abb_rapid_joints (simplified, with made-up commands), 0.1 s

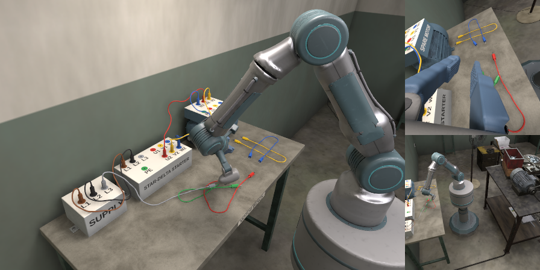R joints -50 31 116 -52 71 12, 431 193 172, 37 -71 -60, -83 4 -56, 27. Torso joints 179. Base. Camera -196 765 731, 70 -50 -52, -56 -83 4
MoveAbsJ [-50.2,30.8,116.2,-51.8,70.6,12.4], v10, fine, tool0;
g_MoveTo 26.7;
Set_torso [179.0];
Set_base [0.0,0.0,0.0];

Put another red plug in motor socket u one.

MoveAbsJ [-47.9,33.1,121.4,-55.2,71.1,4.8], v400, fine, tool0;
